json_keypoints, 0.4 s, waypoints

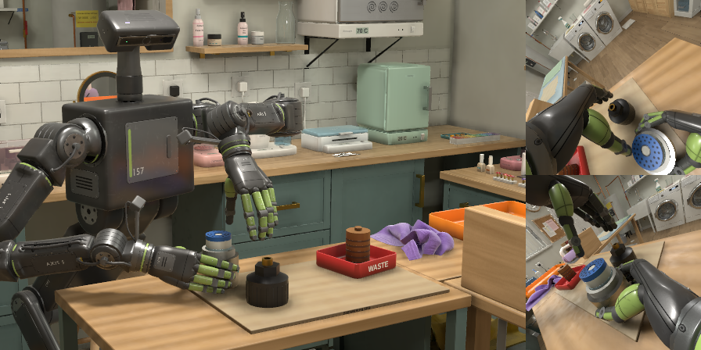R 457 -147 47, 16 92 -37, 99 -14 8, 75, tips 22 5 125, 23 96 127, 6 93 125, -12 91 121, -28 93 108. L 531 -150 147, -1 0 -100, -93 36 1, 96, tips 15 12 123, 21 -106 124, 4 -106 125, -12 -107 122, -27 -103 103. Base. Camera 1670 -1364 600, -65 73 -21, 75 67 0
{"right": {"points": [437.6, -257.2, 90.9, 410.0, -140.8, 42.6, 503.6, -154.0, 50.4], "thumb": [21.8, 4.6, 125.0], "index": [22.6, 96.5, 126.7], "middle": [5.8, 92.6, 125.1], "ring": [-11.7, 91.4, 121.3], "little": [-27.6, 93.0, 107.8]}, "left": {"points": [532.4, -149.6, 267.3, 477.1, -129.1, 147.9, 585.4, -170.5, 146.8], "thumb": [15.4, 12.3, 122.8], "index": [20.8, -105.7, 124.2], "middle": [3.6, -106.4, 125.4], "ring": [-12.4, -107.3, 122.0], "little": [-27.4, -102.8, 103.1]}, "base": [0.0, 0.0, 0.000]}

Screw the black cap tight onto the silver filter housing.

{"right": {"points": [438.1, -257.0, 83.9, 416.7, -142.0, 35.7, 496.1, -153.0, 41.1], "thumb": [17.1, 52.5, 114.0], "index": [21.1, 73.7, 128.9], "middle": [4.9, 76.8, 123.5], "ring": [-11.2, 86.2, 121.5], "little": [-27.6, 93.1, 108.1]}, "left": {"points": [592.7, -149.3, 244.0, 541.0, -123.0, 124.0, 643.5, -177.3, 124.1], "thumb": [15.5, 13.2, 122.4], "index": [20.7, -105.6, 124.2], "middle": [3.6, -106.6, 125.4], "ring": [-12.4, -107.2, 122.1], "little": [-27.6, -104.2, 102.3]}, "base": [0.2, -0.1, 0.000]}
